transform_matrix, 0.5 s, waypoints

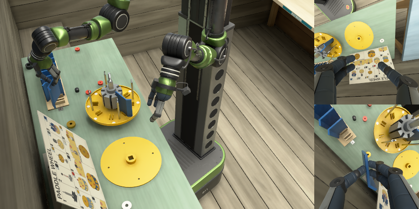R 590 -205 271, -16 4 -99, -60 79 13, 1, tips 0 -8 144, 12 10 146, -12 10 146. L 448 294 392, 26 -22 -94, 64 76 0, 52, tips 0 35 145, 12 -34 146, -12 -34 147. Base. Camera 950 914 1230, -45 -54 -71, -76 65 -1
right matrix: -0.781 -0.603 -0.163 0.590 -0.616 0.786 0.043 -0.205 0.102 0.134 -0.986 0.271; gripper: 0.001; thumb: 0.000 -0.008 0.144; index: 0.012 0.010 0.146; middle: -0.012 0.010 0.146
left matrix: -0.719 0.644 0.261 0.448 0.606 0.765 -0.219 0.294 -0.341 0.001 -0.940 0.392; gripper: 0.052; thumb: 0.000 0.035 0.145; index: 0.012 -0.034 0.146; middle: -0.012 -0.034 0.147
base: 0.000 0.000 0.000

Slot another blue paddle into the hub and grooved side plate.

right matrix: -0.781 -0.604 -0.158 0.585 -0.616 0.787 0.033 -0.196 0.105 0.123 -0.987 0.275; thumb: 0.000 0.011 0.134; index: 0.012 -0.007 0.138; middle: -0.012 -0.007 0.138
left matrix: -0.717 0.644 0.266 0.443 0.602 0.765 -0.229 0.304 -0.351 -0.004 -0.936 0.391; thumb: 0.000 0.035 0.146; index: 0.012 -0.035 0.146
base: -0.034 0.077 -0.001
